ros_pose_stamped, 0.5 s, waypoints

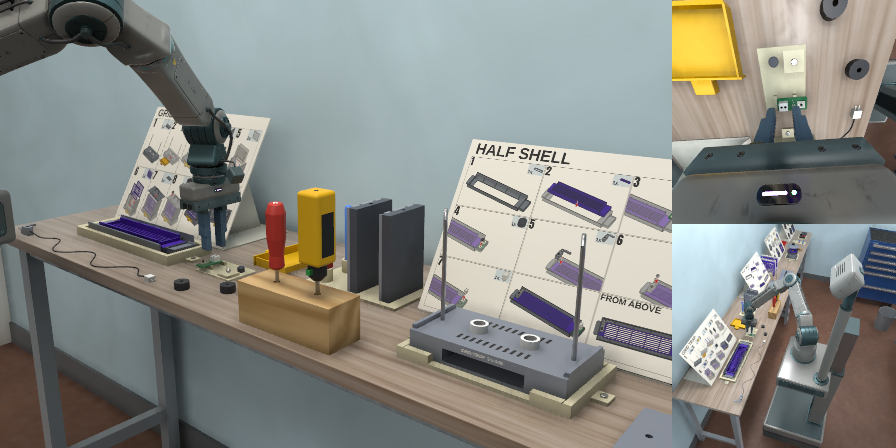R 505 -210 53, 1 0 -100, -100 -4 -1, 23. Base. Camera -267 -1297 442, 69 67 -26, 70 -72 -1
pose: {position: {x: 0.5049, y: -0.2097, z: 0.0529}, orientation: {x: -0.722, y: 0.692, z: -0.002, w: 0.002}}
gripper: {position: 0.0234}
base: {forward: 0.0000, left: 0.0000, turn_left: 0.000}

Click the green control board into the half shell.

pose: {position: {x: 0.5047, y: -0.2103, z: 0.0328}, orientation: {x: -0.719, y: 0.695, z: -0.002, w: 0.003}}
